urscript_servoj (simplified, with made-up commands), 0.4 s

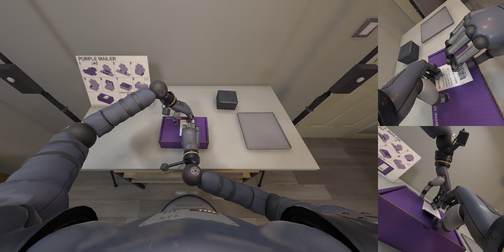R joints 12 16 -68 116 -62 -73 71, 452 10 407, 73 0 -68, 68 6 73, 30, tips 15 21 124, 21 66 125, 4 66 126, -13 67 122, -27 69 109. L joints 58 27 -65 88 77 -71 -25, 522 36 393, -7 10 -99, -21 97 11, 48, tips 15 -16 125, 21 -80 126, 4 -77 125, -12 -78 122, -28 -81 109. Torso joints 744. Base. Head 0 54. Camera 121 0 920, 58 0 -81, 0 -100 0
right: servoj([0.2061, 0.2879, -1.1907, 2.0210, -1.0748, -1.2698, 1.2368])
right: rq_move(175)
right: set_thumb([0.015, 0.021, 0.124])
right: set_index([0.021, 0.066, 0.125])
right: set_middle([0.004, 0.066, 0.126])
right: set_ring([-0.013, 0.067, 0.122])
right: set_little([-0.027, 0.069, 0.109])
left: servoj([1.0153, 0.4681, -1.1343, 1.5399, 1.3382, -1.2344, -0.4403])
left: rq_move(127)
left: set_thumb([0.015, -0.016, 0.125])
left: set_index([0.021, -0.080, 0.126])
left: set_middle([0.004, -0.077, 0.125])
left: set_ring([-0.012, -0.078, 0.122])
left: set_little([-0.028, -0.081, 0.109])
set_torso([0.744])
set_base([0.000, 0.000, 0.0000])
set_head([0.0002, 0.9506])

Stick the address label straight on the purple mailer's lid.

right: servoj([0.2117, 0.2678, -1.1523, 2.0567, -0.9468, -1.2964, 1.1492])
right: rq_move(188)
right: set_thumb([0.015, 0.026, 0.124])
left: servoj([1.0136, 0.4604, -1.1457, 1.5143, 1.3291, -1.2396, -0.4443])
left: rq_move(118)
left: set_thumb([0.015, -0.016, 0.124])
left: set_index([0.020, -0.079, 0.126])
left: set_middle([0.003, -0.085, 0.128])
left: set_little([-0.028, -0.080, 0.109])
set_base([0.000, 0.000, 0.0001])
set_head([-0.0023, 0.9502])
